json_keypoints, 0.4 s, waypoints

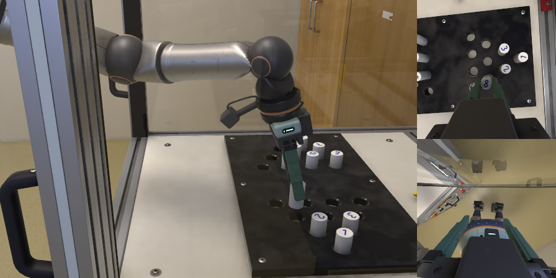R 282 39 392, 0 0 -100, 0 -100 0, 80. L 505 559 69, 17 18 -97, 71 -70 -1, 24. Camera 834 -23 438, -62 68 -39, 74 67 0
{"right": {"points": [281.9, 39.3, 512.1, 282.0, 89.4, 392.2, 282.0, -10.6, 392.1]}, "left": {"points": [484.9, 537.5, 184.9, 520.9, 544.0, 68.5, 489.9, 574.8, 68.9]}}

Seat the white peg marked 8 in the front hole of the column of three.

{"right": {"points": [281.8, 39.4, 512.1, 281.8, 89.5, 392.2, 281.8, -10.5, 392.1]}, "left": {"points": [492.3, 529.8, 175.6, 520.4, 544.5, 59.4, 506.2, 558.6, 59.5]}}
